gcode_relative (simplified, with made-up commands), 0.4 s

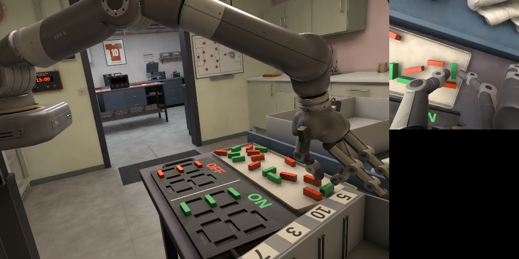R 795 -289 54, 23 6 -97, 38 -92 3, 16, tips 0 -21 176, 30 122 159, 0 18 178, -30 125 157. Camera 398 -765 337, 19 95 -24, 97 -22 -11

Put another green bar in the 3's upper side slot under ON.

G91 G1 X-0.3 Y-0.3 Z-5.6 A0.0 B0.0 C0.0 S15.9
